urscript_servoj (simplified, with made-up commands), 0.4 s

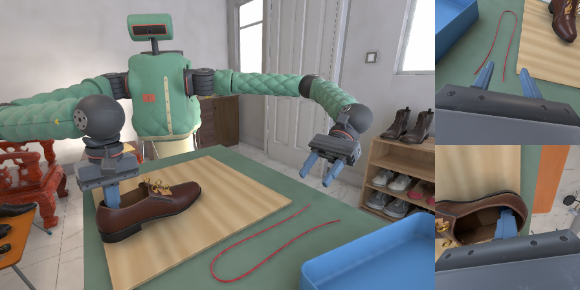R joints 82 18 -80 81 77 -97 21, 878 36 64, 5 -6 -100, 64 -76 8, 0. L joints 75 76 -81 92 -48 48 -62, 820 517 81, 44 -69 -58, -84 -54 0, 52. Torso joints 548. Base. Camera 1297 260 344, -95 3 -32, 5 100 -5
right: servoj([1.4358, 0.3189, -1.4000, 1.4190, 1.3455, -1.6957, 0.3732])
right: rq_move(255)
left: servoj([1.3053, 1.3289, -1.4085, 1.6120, -0.8312, 0.8394, -1.0846])
left: rq_move(134)
set_torso([0.548])
set_base([0.000, 0.000, 0.0000])

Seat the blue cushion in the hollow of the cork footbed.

right: servoj([1.4220, 0.3142, -1.3949, 1.4076, 1.3520, -1.6864, 0.3652])
left: servoj([1.3045, 1.3288, -1.4083, 1.6107, -0.8299, 0.8400, -1.0859])
set_base([0.000, 0.000, -0.0002])
